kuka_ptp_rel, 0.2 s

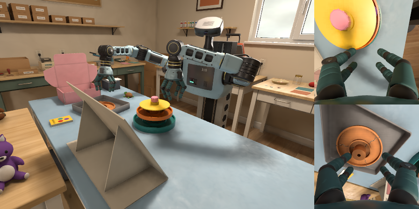R joints 119 45 -116 65 -67 82 72, 602 -333 129, 17 10 -98, -56 83 -1, 65, tips 19 -41 131, 19 41 131, -19 41 131, -19 -41 131. L joints 109 29 -86 90 -73 103 -126, 466 90 168, 0 0 -100, -98 18 0, 45, tips 18 31 131, 19 -31 131, -19 -31 131, -19 31 131. Torso joints 539. Base. Camera 1081 628 438, -64 -67 -37, -73 68 2

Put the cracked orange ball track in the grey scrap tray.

R: PTP_REL {A1 4.19, A2 4.11, A3 0.03, A4 7.69, A5 -0.60, A6 2.02, A7 3.90}
R: GRIP(65.8)
L: PTP_REL {A1 -0.05, A2 -0.06, A3 -0.04, A4 -0.18, A5 -0.04, A6 -0.01, A7 -0.13}
L: GRIP(45.8)
